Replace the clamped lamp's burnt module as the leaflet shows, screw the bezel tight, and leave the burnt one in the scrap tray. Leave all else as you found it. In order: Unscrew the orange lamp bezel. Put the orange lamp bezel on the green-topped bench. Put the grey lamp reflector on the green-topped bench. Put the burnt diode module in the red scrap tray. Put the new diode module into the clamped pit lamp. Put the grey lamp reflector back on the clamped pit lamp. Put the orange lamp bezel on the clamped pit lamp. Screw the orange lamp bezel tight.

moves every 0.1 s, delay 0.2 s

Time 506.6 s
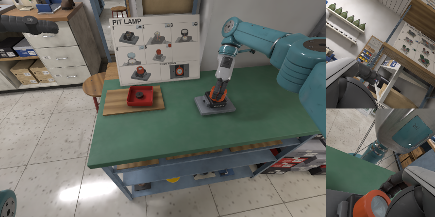C548 R558592362500600500459500409055t515511625i521581626m504581625e579538319 L452512319575507566562531428096t515512623i521394624m504394625e412587258

R500500500500542500500t505539489i499474494m501486497
R500500500500552500500
R501500499500554500500e559495469
R501500499500555500500t504538489
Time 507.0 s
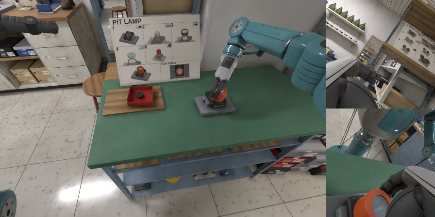C548 R559592362500600500426500433051t514514624i521581625m504579625e595537314 L452512319575506566561531428096t515512623i521394624m504394625e412587258

R500500499500555501500t504535491i500476496m500488498
R500500499501553501500t504532492i500479496m500489498
R500500499501550501500t503528494i499481497m500491499e531492469
R500500499500546501500t503526495i499483498
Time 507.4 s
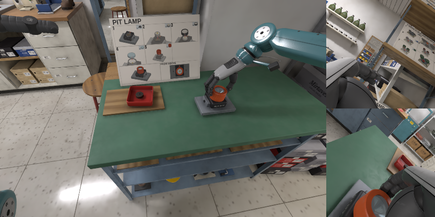C548 R559592362501600500400501496051t515513625i521580625m504579625e611535303 L452512319575506566561531428096t515512623i521394624m504394625e412587258

R500500499500542501500t503525496m501492499
R499500499500539501500t503524496
R499500499500538501500t503523496i499483498
R499500499500538500500t503526495i499482497
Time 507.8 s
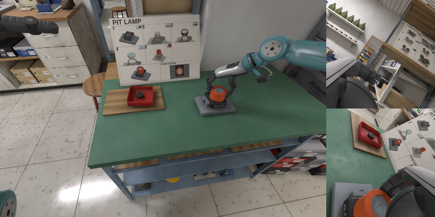C548 R559593362501600500425501566052t515513625i521581625m504580625e622532292 L452512319575507566561531428096t515512623i521394624m504394625e412587258

R499500499500540500500t504533493i499478496m500489498e497505504
R498500499501545500500t504537490i499475495m500488497
R498500500501550500500t505537490m500487497
R498500500501553500500
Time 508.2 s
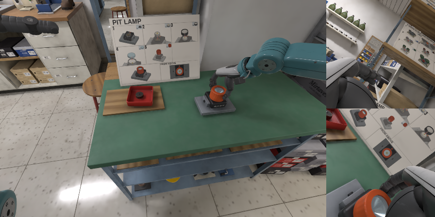C548 R559593362500600499473501596052t515513625i521581626m504579625e621533293 L452512319575507566562531428096t515512623i521394624m504394625e412587258

R499500500500554500500m501488497
R499500501500554500500t505535491i499476495e460493533
R498500501500554500500t504532492i499478496m501490498e457491531
R499500501501554500500t504530493i499481496
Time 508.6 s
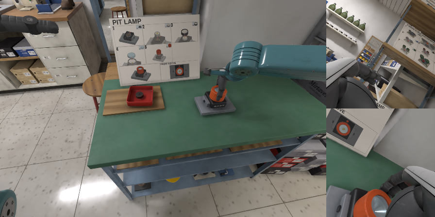C548 R559593362500600499547501588051t515513625i521580625m504579625e608531305 L452512319575507566562531428096t515512623i521394624m504394625e412587259

R499500501501554499500t504528494i500482497m500491498e458499523
R499500501500554499500t504527495m500492498e456489519
R499500501500552500500t504526495i500483497e459488515
R499500501500545500500e467492510
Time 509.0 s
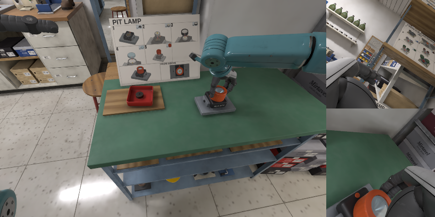C548 R559593362500600500596500528052t514513624i521580625m504579625e590529315 L452512319575507566562531428096t515512623i521394624m504394625e412587259

R499499501500538500500e474497507
R500499500500535499500t508527495i498482497m500490498e477498505
R500499500501531500500t513529494i497481497
R499499500501520500500t518528495
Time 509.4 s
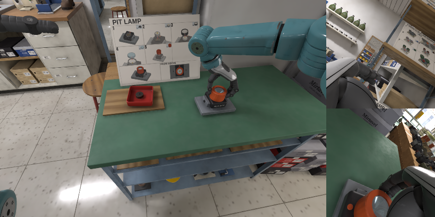C548 R559593362500600499594500467051t507514624i524580625m504580625e578527318 L452512319575507566562531428096t515512623i521394624m504394625e412587258

Rt520526495i497482497
Rt521524496i496483498m500493499
Rt519523496i496484498
Rt512516498i498489498m500495499
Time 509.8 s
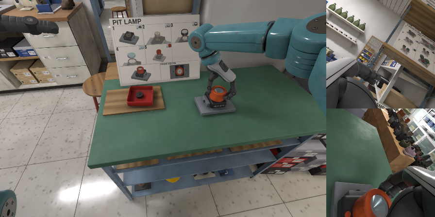C548 R558593362500600500585500447050t507515624i524580625m503579625e576528319 L452512319575507566562531428096t515512623i521394624m504394625e412587259

Rt502505500i500496500m500498500
R501499502t497500500i501500500m500500499
Rt498499500i500501500m500501500
Rt499499500i500501500m501501500
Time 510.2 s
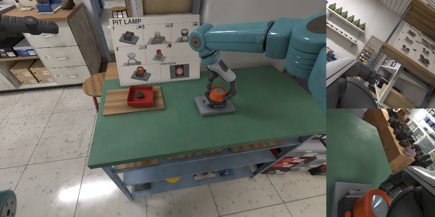C548 R558593362500600500585500447053t508513624i524582626m503580625e576528319 L452512319575507566562531428096t515512623i521394624m504394625e412587258

Rt500498500i500502500m501502500
Rt502493500i500506500m501505500
Rt505488500i499511500m501512500
Rt506488500i498511500m501514500
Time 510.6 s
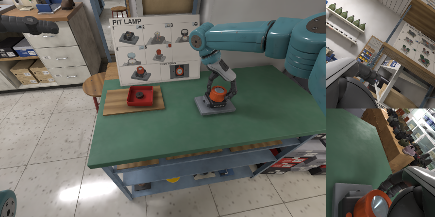C548 R559592362500600500584500446059t508510624i524585626m504583625e576528319 L452512319575507566562531428096t515512623i521394624m504394625e412587258

Rt505492500i498506500m500508500
Rt503497500
hold
Rm500499500
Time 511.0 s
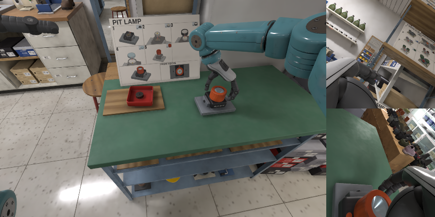C548 R559592362500600500584500446081t514499624i522595626m504595626e576528319 L452512319575507566562531428096t515512623i521394624m504394625e412587258

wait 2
Rt501500501
R500496500t501497501i500503500m500504500
R500484500500498499500t501496500e500489498
R500473499501494498500e501481497
R499471498503483493500e503477495
R499475496505471489500
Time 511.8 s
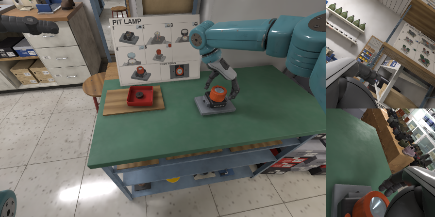C548 R559588362501600500585499448087t515496625i522598626m504598626e576524318 L452512319575507566562531428096t515512623i521394624m504394625e412587258

R498480495508466487500
R499482493510466488500
R500484492510466490500
R500485491511466491500e524480484
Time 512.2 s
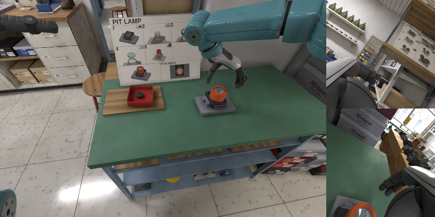C548 R559578361514598513598488486088t515495624i522598626m504598626e582514314 L452512319575506566561531428096t515512623i521394624m504394625e412587259

R501485490513466493500
R501484488513466495500
R502483487513466497500e546502475
R502483487513469498500e550516474
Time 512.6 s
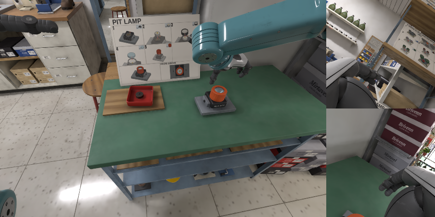C548 R559570358512592538591474532088t515495624i522598626m504598626e595508306 L452512319575506566561531428096t515512623i521394624m504394625e412587259

R501489491508482499500e534515483
R500496497
hold
R500500501500500500500
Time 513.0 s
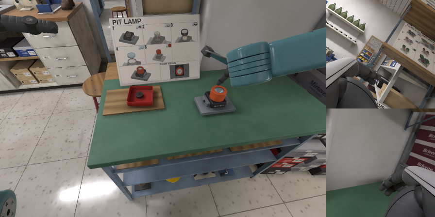C548 R559565354498585553574466557088t515495624i522598626m504598626e608512300 L452512319575507566561531428096t515512623i521394624m504394625e412587259

hold
hold
hold
hold
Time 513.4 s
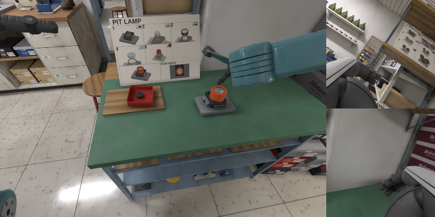C548 R559564354498585553574466558088t515495624i522598626m504598626e608512299 L452512319575507566562531428096t515512623i521394624m504394625e412587259

hold
hold
hold
hold
